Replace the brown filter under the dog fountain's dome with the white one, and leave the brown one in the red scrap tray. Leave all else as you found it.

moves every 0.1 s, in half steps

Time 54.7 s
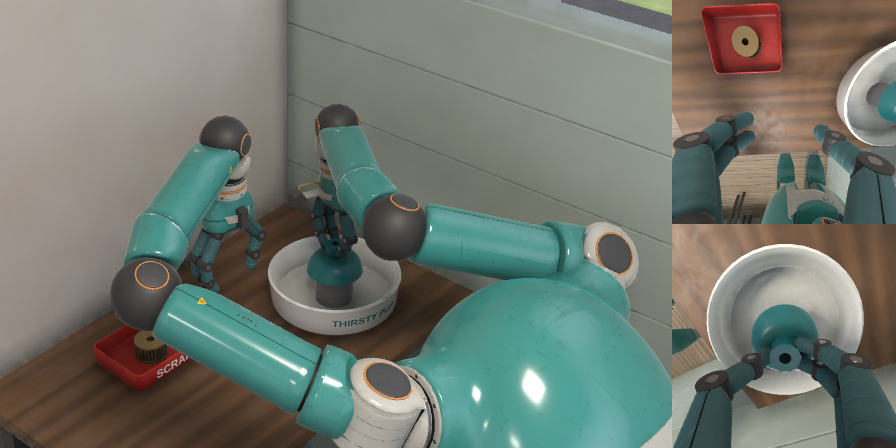C533 R504774653500600500451500587023t500480645i512520646m488519646e524718580 L463757608500600500573500568065t500542646i512459647m488459647e442716538

R499500502500496500500t500499500i500501500m500501500
R499500502500490500500t500498500i500502500m500502500e504488501
R500500500500478500500t500498500i500503500m500503500
R500500500500464500500t500497500i500504500m500504500
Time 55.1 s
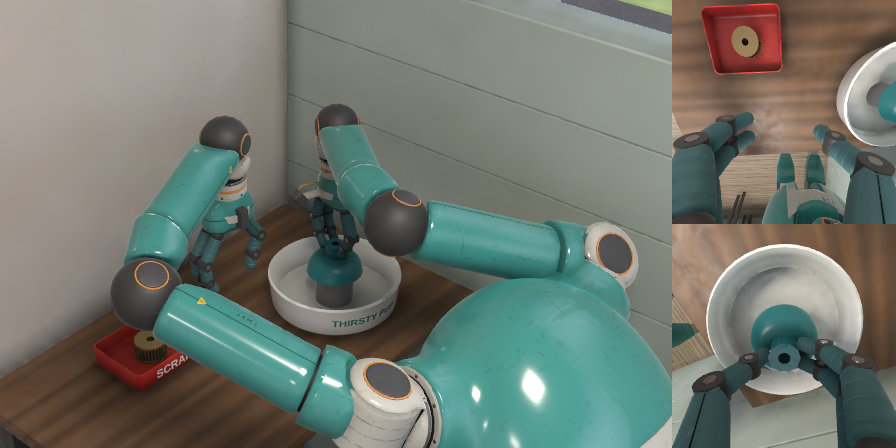C533 R504774653500600500444500583028t500476646i512522646m488521646e524716580 L463757608500600500573500568065t500542646i512459647m488459647e442717538

R500500500500438500500t500492500i500508501m500509501
R500498500500412500500i500506501m500509501e506482502
R502498501500400500500t500495500m500506501e501494503
R500500500500398500500i500502500m500502500
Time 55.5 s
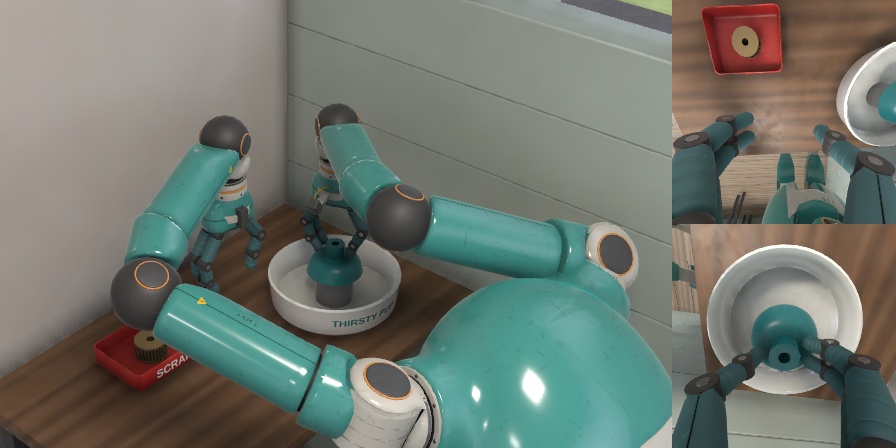C533 R504774653500600500407500537043t500469646i512529647m488530647e525715580 L463757608500600500573500568065t500542646i512459647m488459647e442716538

R500502500498398499500
R500500500498398499500
R500500500500398500500e498506499
R500500500500398500500
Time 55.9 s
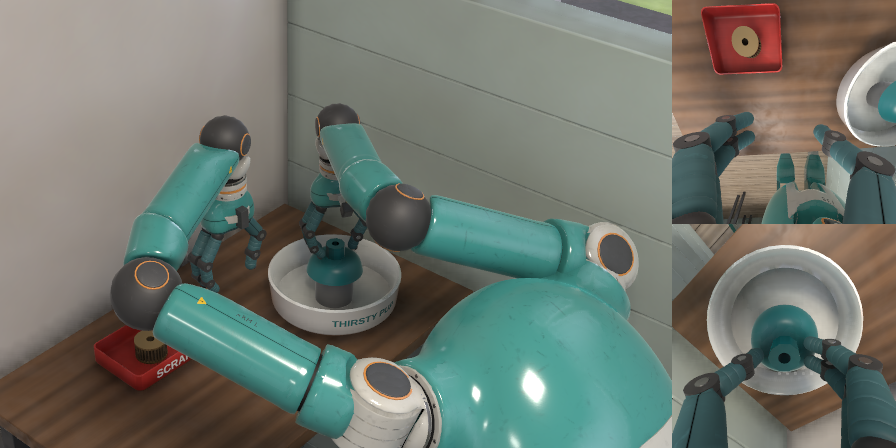C533 R504774653500600500408500462044t500469646i512530647m488530647e525715580 L463757608500600500573500568065t500542646i512459647m488459647e442717538

R500500500498398499500
R500498500498398499500e499500502
R500500500500398500500
R500502500500398500500
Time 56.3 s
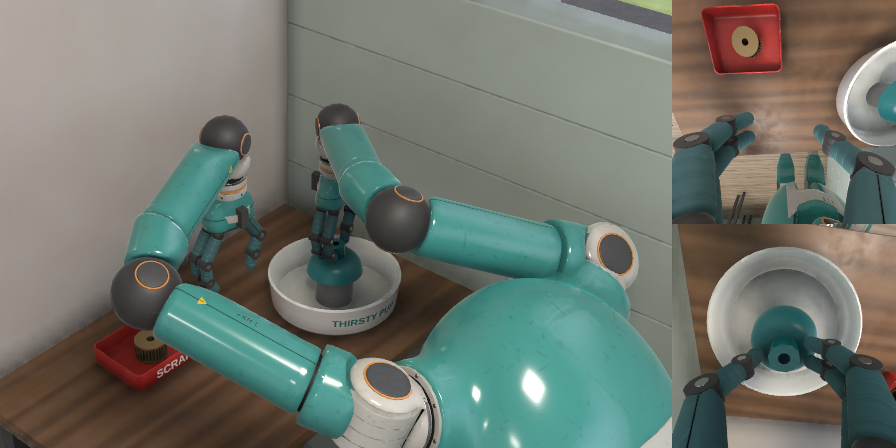C533 R504774653500600500460500408044t500469646i512530647m488530647e525715580 L463757608500600500573500568065t500542646i512459647m488459647e442716538

R500500500498398499500e499502502
R500500500498398499500
R500500500500398500500
R500498500499398502500e500498500
